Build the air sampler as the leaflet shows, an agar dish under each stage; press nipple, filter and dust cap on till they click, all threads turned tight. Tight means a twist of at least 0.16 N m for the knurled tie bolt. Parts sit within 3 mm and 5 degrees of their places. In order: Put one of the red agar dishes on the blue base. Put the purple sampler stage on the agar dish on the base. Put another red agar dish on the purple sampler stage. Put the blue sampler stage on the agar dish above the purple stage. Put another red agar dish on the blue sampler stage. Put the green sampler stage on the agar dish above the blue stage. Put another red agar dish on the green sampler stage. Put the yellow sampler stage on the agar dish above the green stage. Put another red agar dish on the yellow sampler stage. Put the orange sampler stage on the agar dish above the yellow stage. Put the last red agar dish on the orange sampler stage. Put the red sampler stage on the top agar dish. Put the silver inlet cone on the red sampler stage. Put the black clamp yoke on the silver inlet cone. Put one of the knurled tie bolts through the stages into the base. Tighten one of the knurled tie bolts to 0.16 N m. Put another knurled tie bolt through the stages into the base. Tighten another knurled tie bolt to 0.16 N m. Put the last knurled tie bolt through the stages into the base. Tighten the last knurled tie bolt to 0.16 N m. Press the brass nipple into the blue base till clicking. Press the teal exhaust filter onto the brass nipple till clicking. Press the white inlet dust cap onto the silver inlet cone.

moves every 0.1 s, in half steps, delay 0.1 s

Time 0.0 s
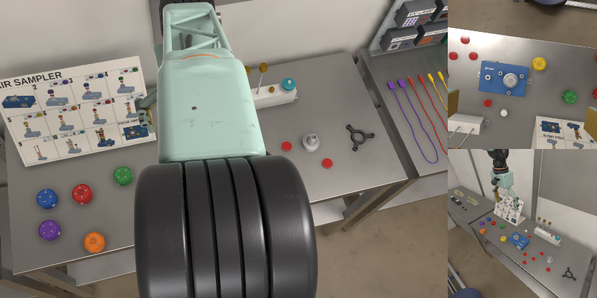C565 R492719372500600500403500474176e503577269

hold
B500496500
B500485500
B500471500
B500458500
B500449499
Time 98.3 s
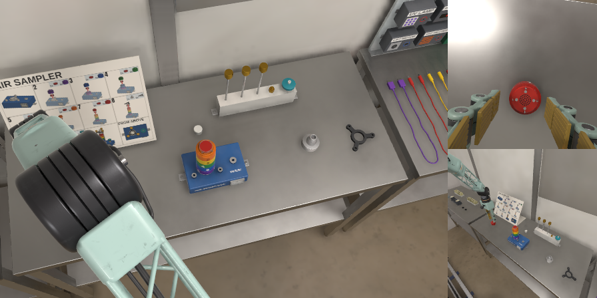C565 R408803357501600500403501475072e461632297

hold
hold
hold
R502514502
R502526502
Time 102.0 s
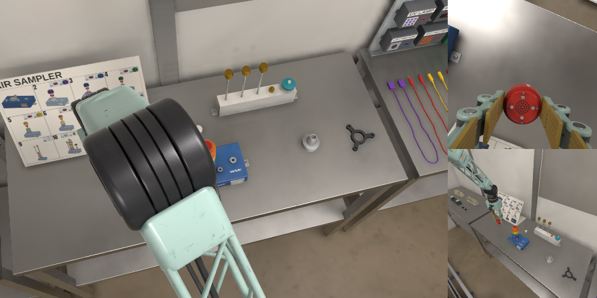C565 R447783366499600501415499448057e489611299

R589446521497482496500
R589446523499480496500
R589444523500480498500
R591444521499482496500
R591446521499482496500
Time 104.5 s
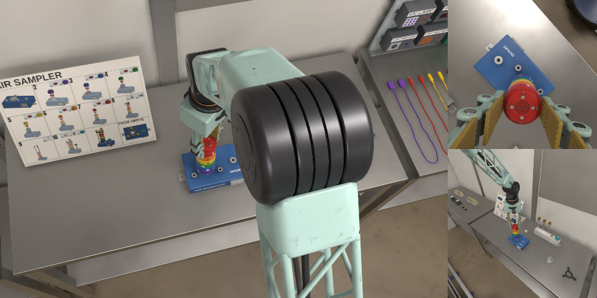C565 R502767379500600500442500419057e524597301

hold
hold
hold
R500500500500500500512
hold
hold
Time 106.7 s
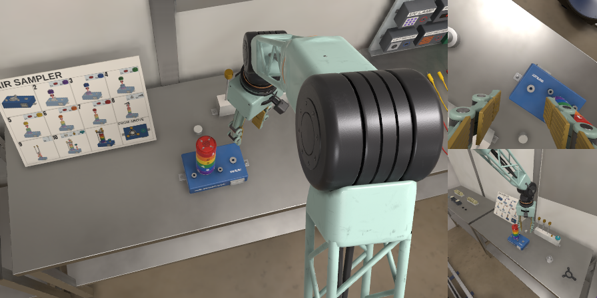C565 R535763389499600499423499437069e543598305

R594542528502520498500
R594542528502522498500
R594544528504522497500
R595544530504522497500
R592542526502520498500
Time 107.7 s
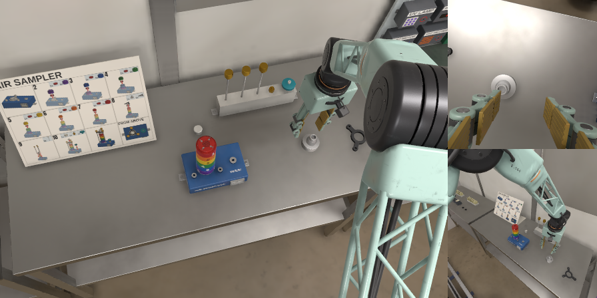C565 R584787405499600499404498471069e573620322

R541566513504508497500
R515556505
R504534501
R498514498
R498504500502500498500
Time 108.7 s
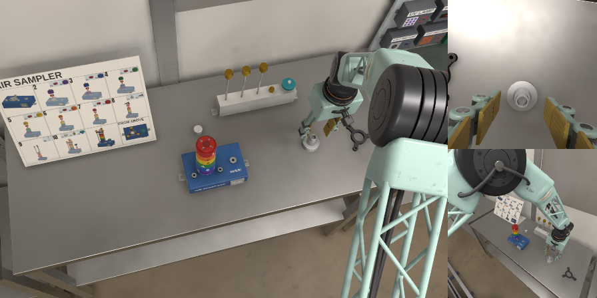C565 R590801407500600500403500474069e577629328

R500532500
R500532500
R500532502
R500530500
R500530500
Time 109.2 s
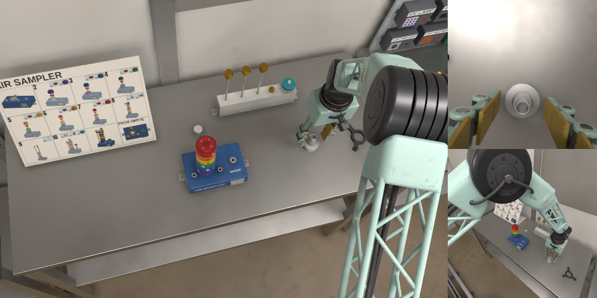C565 R590809407500600500403500474069e577635331

R500526500
R500518500
R500510500
hold
hold
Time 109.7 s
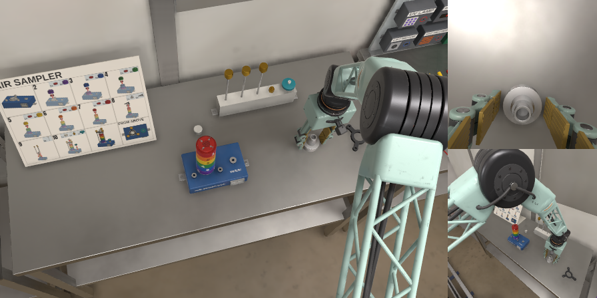C565 R590813407500600500403500474069e577638333

hold
R500500500500500500481
hold
hold
hold
hold
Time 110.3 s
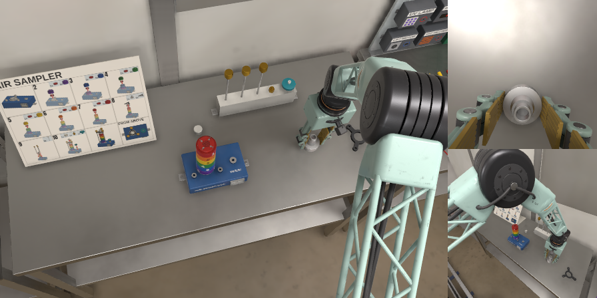C565 R590813407500600500403500474057e577637333

hold
hold
R500500500500500500504
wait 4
R500484500
R498464500
R496432499
R487412496
R463410488
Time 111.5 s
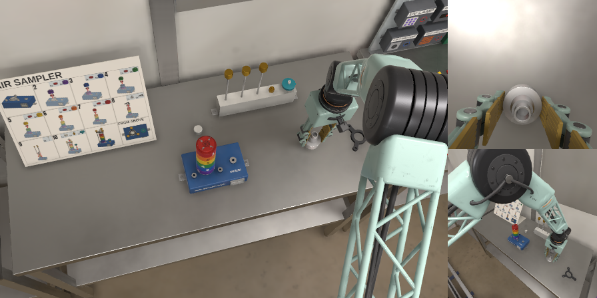C565 R589804406500600501403500474057e576628328

R438422481
R419438476
R410444473
R408448472
R408448472
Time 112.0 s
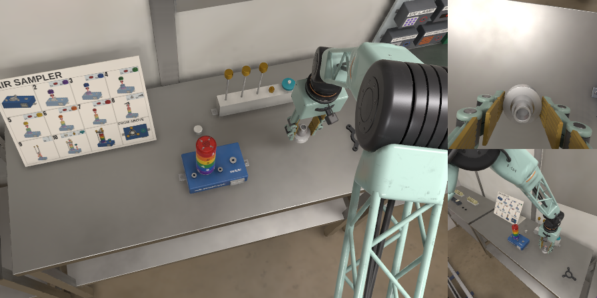C565 R570785400501600501403501475057e562613318

R408448474
R408448474
R408448472
R408448472
R406450472
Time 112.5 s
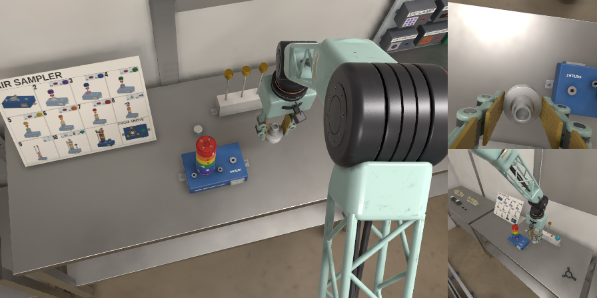C565 R546771393501600501403501475057e547601308

R408450474
R408448474
R408448472
R408448472
R408450472
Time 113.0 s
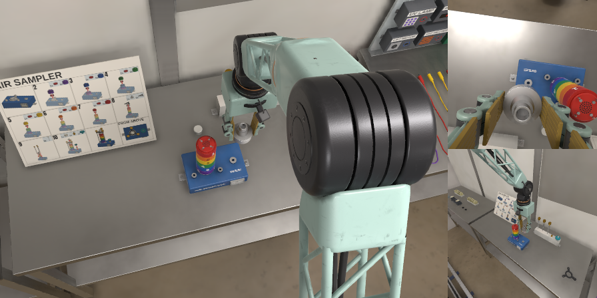C565 R522757385501600501403501475057e534592298

R412454475
R423466479
R447500485
R468528491
R486540498
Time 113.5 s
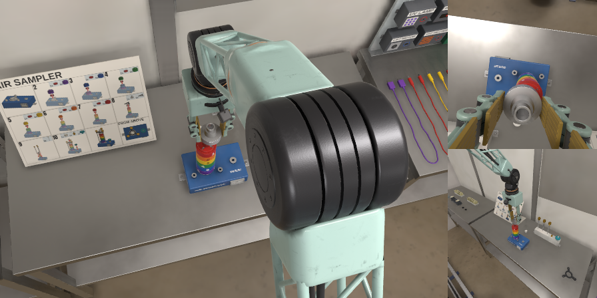C565 R503751379501600500403501474057e525590293

R496530501
R500516500
hold
hold
hold
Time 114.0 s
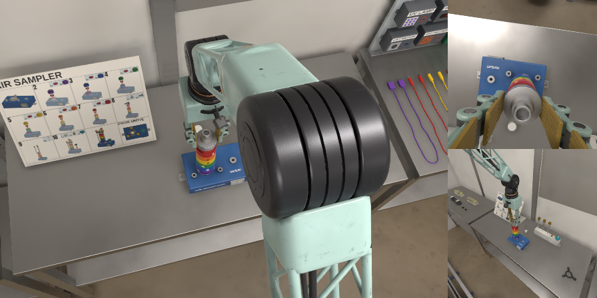C565 R502756379500600500403500474057e525592295

R500510500
R502520500
R502522502
R500516500
R500512500
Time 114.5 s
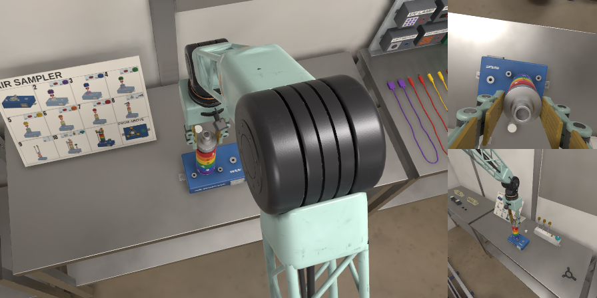C565 R502760379500600500403500474057e525594297

R500512500
hold
R500502498
hold
R500500500
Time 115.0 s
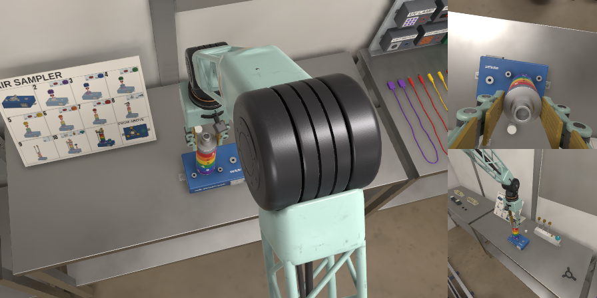C565 R502762379500600500403500474057e524594298

R500500500500500500512
hold
hold
hold
hold
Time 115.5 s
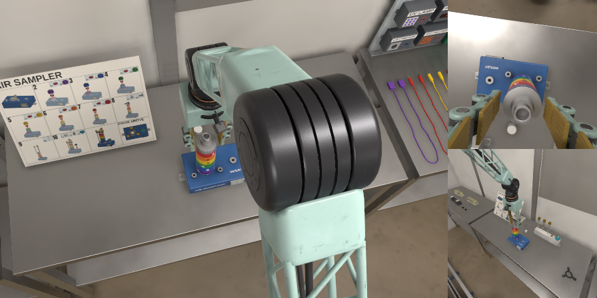C565 R502762379500600500403500474069e524594298

hold
R500484500
R502464502
R511432502500502500500
R525418506500502500529
R555432515500502500500
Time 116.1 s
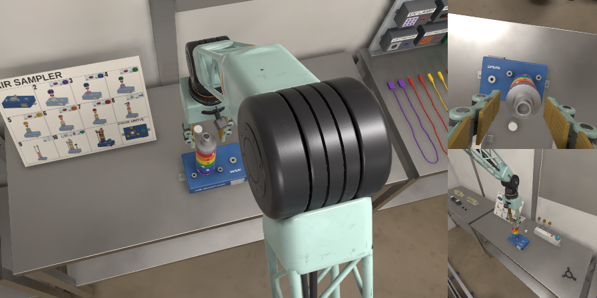C565 R503752380500600501403500475069e527589292

R581466522498504500500
R598506527
R602532527
R600546525500502498500
R598550527
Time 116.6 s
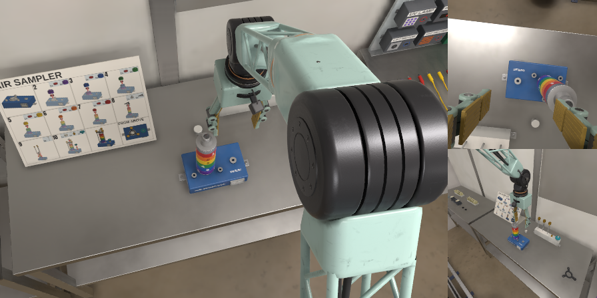C565 R526749385499600499403499477098e541590297

R596552526502502498500
R596552526502504498500
R598552523
R598552523
R598552523504502497500
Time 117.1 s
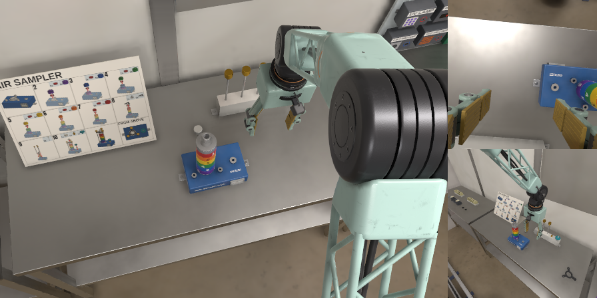C565 R551763392498600499402498479098e555600307

R598552525
R596552526503502495500
R596552526501502496500
R596552526502502498500
R598552525504502497500
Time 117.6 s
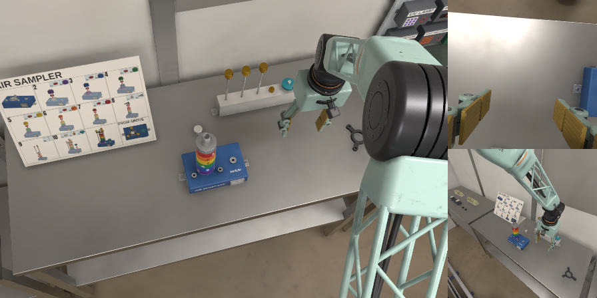C565 R577776399499600499402498481098e570611317

R598554525504502497500
R598554525
R598552525503502495500
R596552526503504495500
R596552526
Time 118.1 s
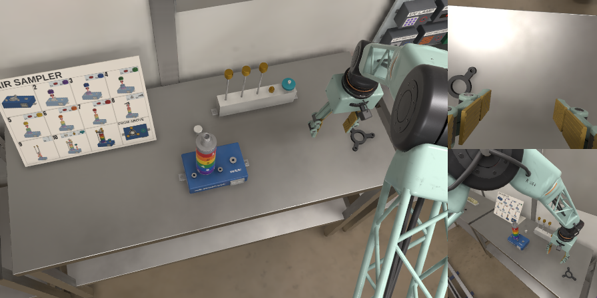C565 R603790406499600499402499483098e586626324

R598554525504502497500
R594552524504502497500
R589552523
R579548521504502497500
R564542517
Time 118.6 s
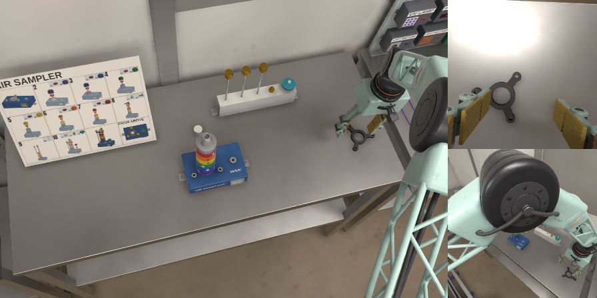C565 R628804412498600499401498484098e602643330

R543532513
R524524508
R511514504
hold
hold
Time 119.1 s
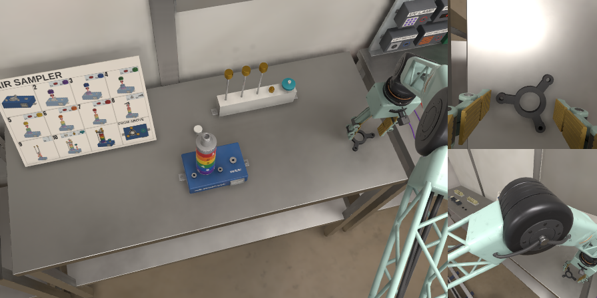C565 R636811415499600500401499485098e606649331

hold
R500510500
R500522500
R500526500
R500518500
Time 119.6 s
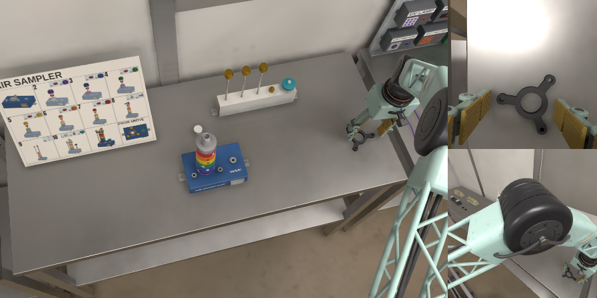C565 R636814415500600500401500485098e606651332

R500508500
hold
hold
hold
R498500500500500500478
hold
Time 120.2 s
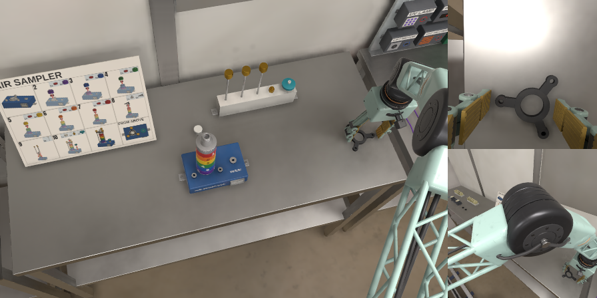C565 R636815415500600500401500485098e606652332

R500500500
hold
hold
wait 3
R491488497500502500500
R481472495500504500500
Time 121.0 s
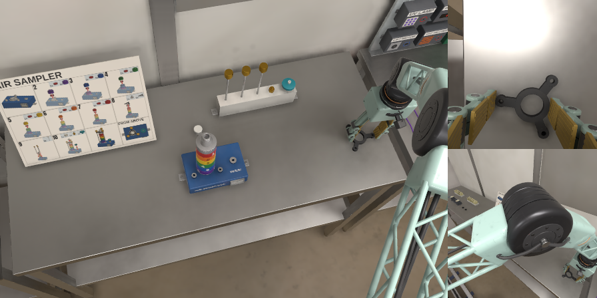C565 R636815415500600500401500485082e606651332

R455450488500506498500
R432440484500506500500
R415438476498506500500
R410442475496508501500
R406446474494508503500
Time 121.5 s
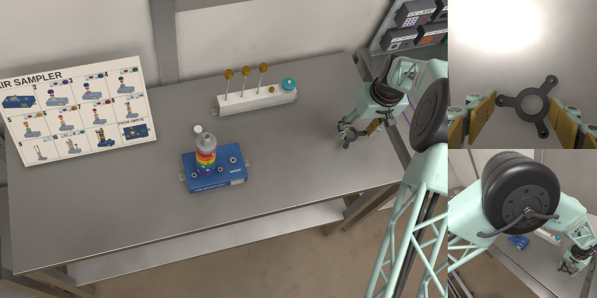C565 R620802410501600502400501491082e593633327

R404446474494508503500
R406446474496508503500
R404446474496506503500
R406448474496506503500
R406448474496508503500
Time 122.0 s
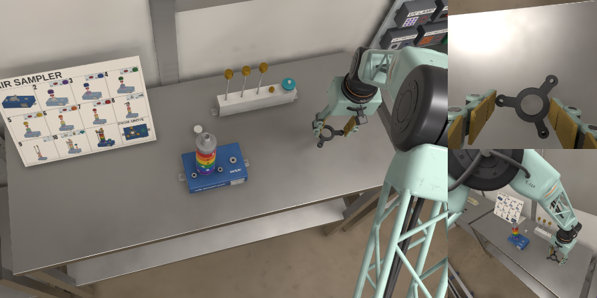C565 R595787403501600502400501498082e577617320

R406448476496508503500
R404446474496508503500
R406448474496508503500
R404446476496506503500
R404448476496506503500
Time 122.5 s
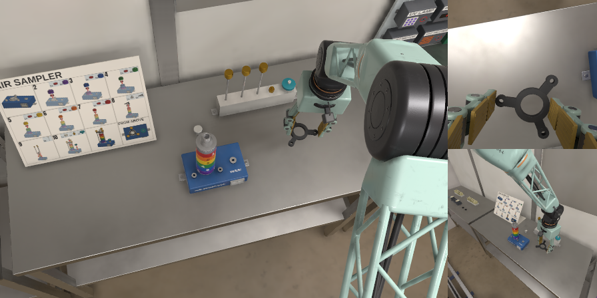C565 R570774396501600501400501506082e561604311

R404448474496508503500
R406448474498508502500
R406446474498508502500
R404446474496506503500
R404448476496506503500
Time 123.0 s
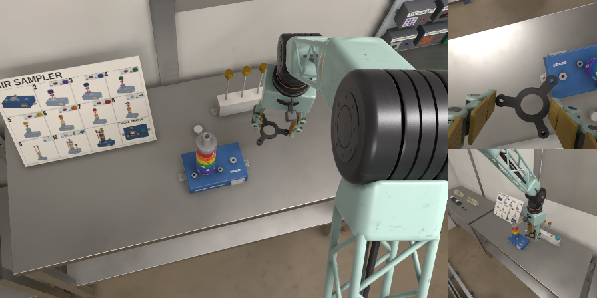C565 R545759389501600502401501513082e547593300

R404448476496508503500
R404448476499508504500
R404452474498508502500
R404458474498508502500
R406476476496508503500
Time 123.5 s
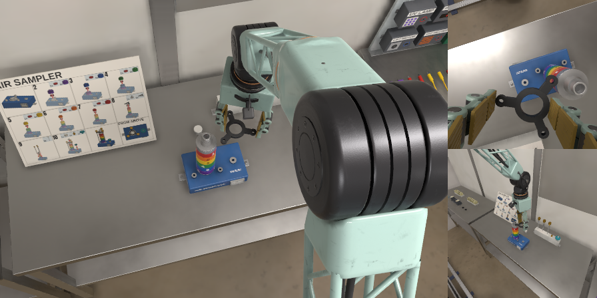C565 R520746382501600501402501520082e534586290

R419496480496508503500
R447514489499508504500
R477522496
R496516501
hold
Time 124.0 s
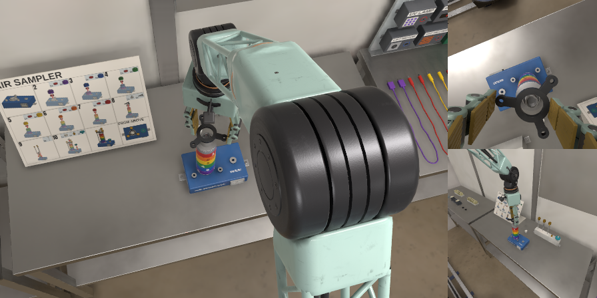C565 R505747378501600500403500526082e528587290

R500500500
hold
hold
hold
R500512500
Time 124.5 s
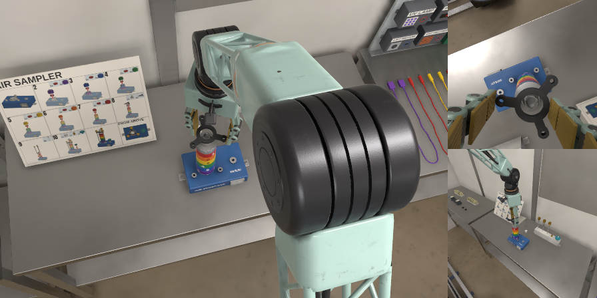C565 R505747378500600500403500526082e528587290

R500524500
R500534500
R500532500
R500528500
R502522498
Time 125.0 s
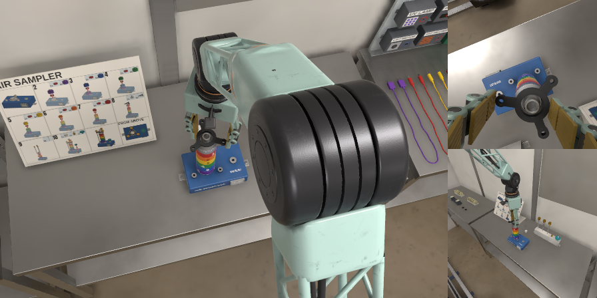C565 R505754378500600500403500526082e527590294

R502518498
R500514500
hold
R500502500
hold
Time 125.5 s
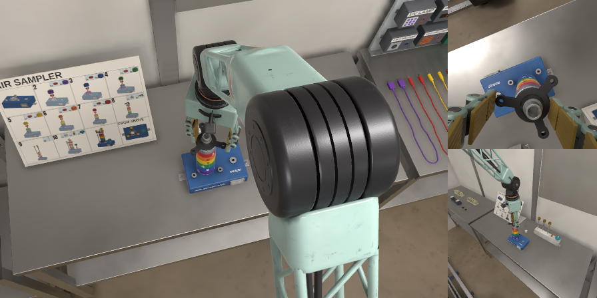C565 R505758378500600500403500526082e527592295

hold
R500500500500500500511
hold
hold
hold
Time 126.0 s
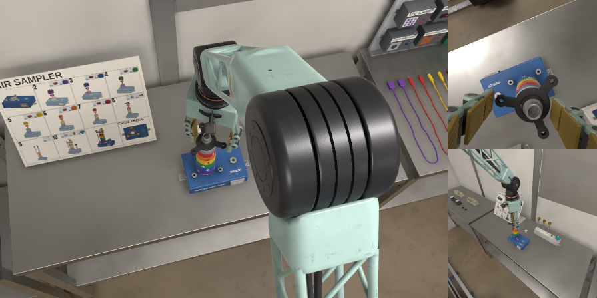C565 R505758378500600500403500526094e527592295

hold
hold
R500484500
R500464502500500500460
R502446510500494500460
R505444526498484498460
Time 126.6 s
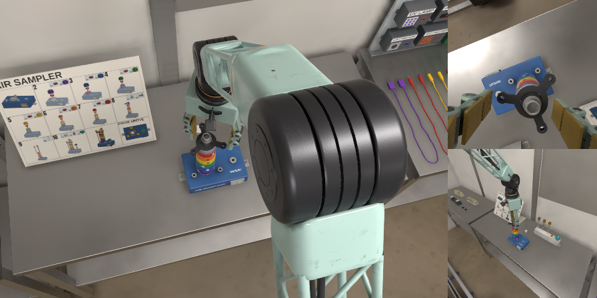C565 R506751379500600501403499524093e528589292

R512464559498464498500
R518486590498444500460
R523506608498434500473
R524512612500432500500
R521512610502430500500
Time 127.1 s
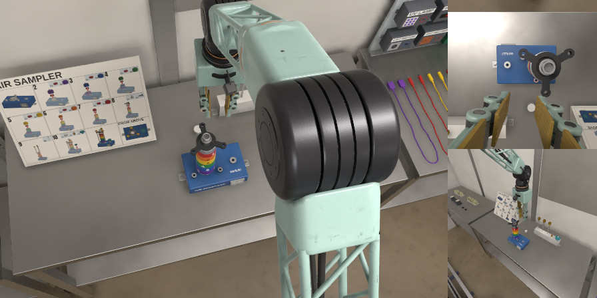C565 R510747401500600498403499476041e530599305

R524512614504430499500
R524514614504430501500
R523512610504432501500
R522514600506438501500
R519516584506448501500
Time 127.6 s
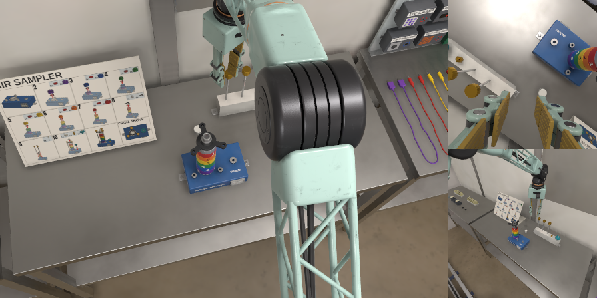C565 R515749429500600497436498423041e533621323

R512518555506466501500
R505522530506484499500
hold
R501504504504498499500
hold
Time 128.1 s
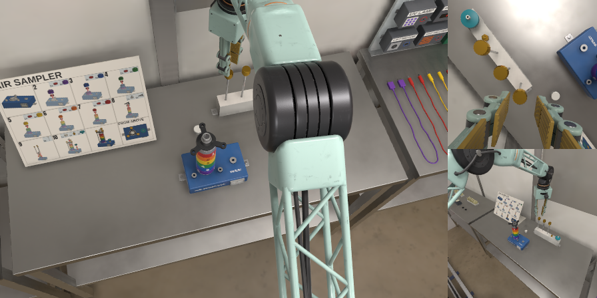C565 R517752437500600499450499414041e533628328

hold
R502512500
R504526501
R503542504
R503544504
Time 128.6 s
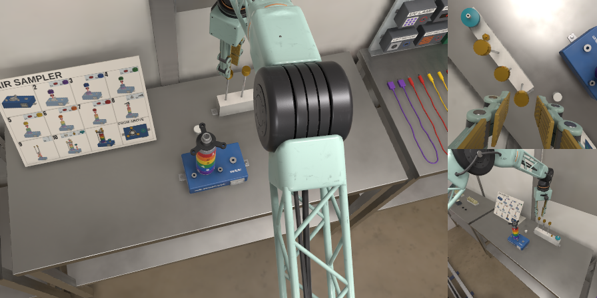C565 R517757438500600500450500414041e533630329

R500536502
R500522500
R500508498
hold
hold
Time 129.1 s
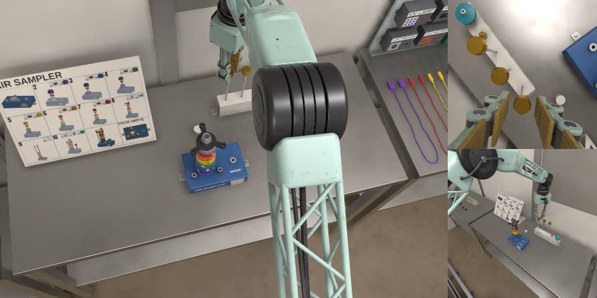C565 R518763438500600500450500414041e533632330

R500500502500500500471
hold
hold
hold
hold
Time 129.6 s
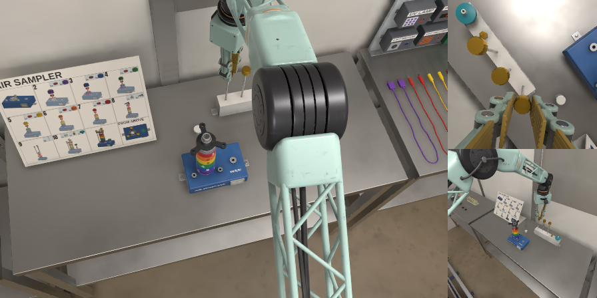C565 R518763438500600500450500414026e533632331

hold
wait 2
R500484500
R500464500
R500432500
R500410500
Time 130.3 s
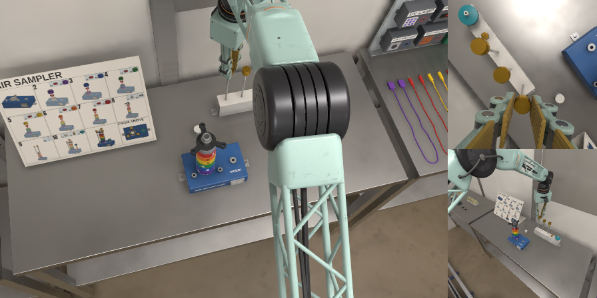C565 R518756438500600500450500414026e534629329

R500398498
R499394496500498500500
R490396488500488500500
R477406474498474500500
R461428454498456498500
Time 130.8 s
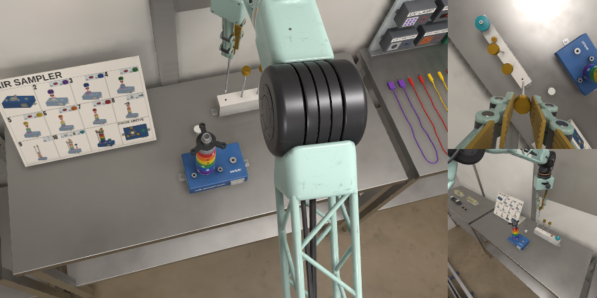C565 R515729435499600501458501409026e534617321

R448450438498440498500
R441464429498432498500
R441466429498430498500
R443468431498430500500
R445468428496430501500
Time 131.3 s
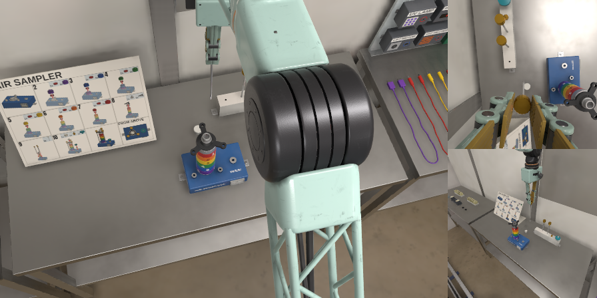C565 R501718417501600502519502402026e527601305

R451466427496432501500
R453466429496432501500
R461466428496432501500
R469468426496432501500
R478466423496430501500
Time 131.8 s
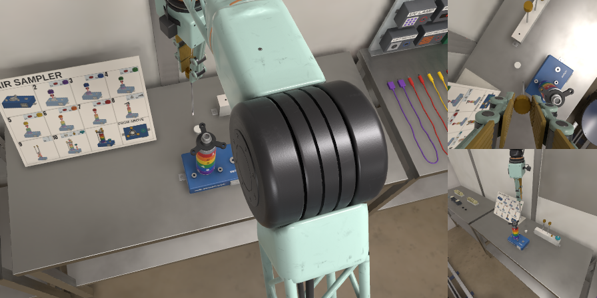C565 R489710398500600502574501433026e523588289

R490466421496430501500
R506466418496432499500
R518466418496434499500
R523470425496438499500
R523478435496446499500
